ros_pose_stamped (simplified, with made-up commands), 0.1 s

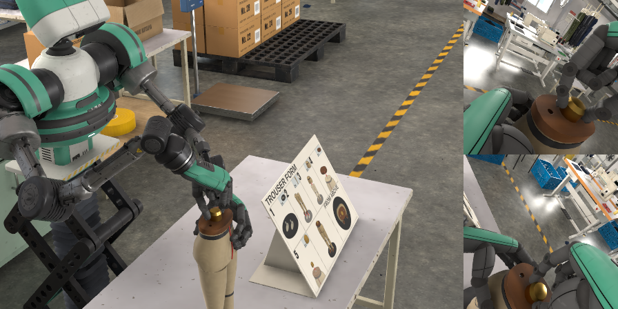R 600 -233 384, 1 0 -100, 82 57 1, 6, tips 7 32 124, 26 61 125, 7 44 70, -9 41 62, -22 40 56. L 599 -224 318, 7 -93 -36, -100 -7 -2, 69, tips 20 -3 124, 23 -87 125, 5 -88 125, -11 -87 121, -27 -84 109. Base. Camera 1194 -1230 1103, -43 78 -45, 88 47 -3
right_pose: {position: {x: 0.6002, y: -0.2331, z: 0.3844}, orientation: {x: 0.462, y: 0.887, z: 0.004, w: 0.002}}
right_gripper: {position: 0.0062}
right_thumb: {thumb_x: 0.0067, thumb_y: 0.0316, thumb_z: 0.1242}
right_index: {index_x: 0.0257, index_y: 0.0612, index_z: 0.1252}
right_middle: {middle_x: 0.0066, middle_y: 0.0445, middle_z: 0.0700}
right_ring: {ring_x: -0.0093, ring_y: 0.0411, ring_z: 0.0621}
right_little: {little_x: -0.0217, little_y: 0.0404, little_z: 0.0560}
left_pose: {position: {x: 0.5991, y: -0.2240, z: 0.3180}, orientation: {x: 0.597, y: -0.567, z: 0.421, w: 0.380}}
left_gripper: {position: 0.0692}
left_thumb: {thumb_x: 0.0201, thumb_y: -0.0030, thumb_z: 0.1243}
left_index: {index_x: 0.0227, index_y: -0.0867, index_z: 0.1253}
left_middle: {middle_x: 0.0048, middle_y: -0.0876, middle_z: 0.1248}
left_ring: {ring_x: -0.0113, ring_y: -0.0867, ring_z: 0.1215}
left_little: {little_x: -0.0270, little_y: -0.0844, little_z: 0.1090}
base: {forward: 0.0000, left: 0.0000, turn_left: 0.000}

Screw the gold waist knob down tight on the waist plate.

right_pose: {position: {x: 0.6013, y: -0.2337, z: 0.3839}, orientation: {x: 0.463, y: 0.886, z: 0.003, w: 0.001}}
right_gripper: {position: 0.0000}
right_thumb: {thumb_x: 0.0206, thumb_y: 0.0486, thumb_z: 0.1182}
right_index: {index_x: 0.0191, index_y: 0.0464, index_z: 0.1181}
right_middle: {middle_x: 0.0066, middle_y: 0.0445, middle_z: 0.0692}
right_ring: {ring_x: -0.0093, ring_y: 0.0411, ring_z: 0.0622}
right_little: {little_x: -0.0215, little_y: 0.0404, little_z: 0.0560}
left_pose: {position: {x: 0.5999, y: -0.2237, z: 0.3079}, orientation: {x: 0.602, y: -0.567, z: 0.416, w: 0.379}}
left_gripper: {position: 0.0539}
left_thumb: {thumb_x: 0.0122, thumb_y: -0.0359, thumb_z: 0.1203}
left_index: {index_x: 0.0213, index_y: -0.0706, index_z: 0.1242}
left_middle: {middle_x: 0.0040, middle_y: -0.0794, middle_z: 0.1239}
left_ring: {ring_x: -0.0112, ring_y: -0.0815, ring_z: 0.1215}
left_little: {little_x: -0.0271, little_y: -0.0842, little_z: 0.1091}
base: {forward: 0.0000, left: -0.0001, turn_left: 0.000}
